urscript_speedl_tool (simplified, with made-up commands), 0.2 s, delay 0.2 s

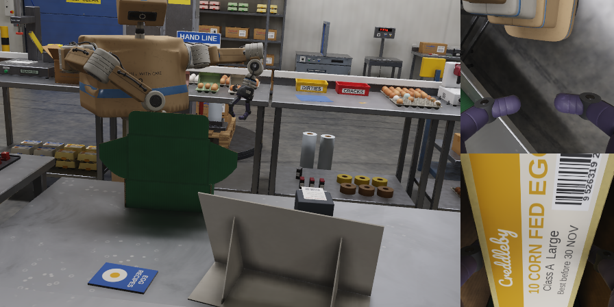R -176 632 1604, 21 98 -1, 4 1 100, 89, tips 0 -55 146, 0 51 147. L 53 482 2057, -30 93 -22, 67 37 64, 30, tips 0 24 130, 0 -23 130. Base. Camera 693, 2 30 95, 100 -6 0

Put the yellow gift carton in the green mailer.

right: speedl(in_tool([0.002, 0.000, 0.003, 0.00, 0.00, 0.00]), a=5)
right: rq_move(104)
right: set_thumb([0.000, 0.000, 0.000])
right: set_index([0.000, 0.000, 0.000])
left: speedl(in_tool([0.000, 0.000, 0.000, 0.00, 0.00, 0.00]), a=5)
left: rq_move(195)
left: set_thumb([0.000, 0.000, 0.000])
left: set_index([0.000, 0.000, 0.000])
set_base([0.000, 0.000, 0.00])
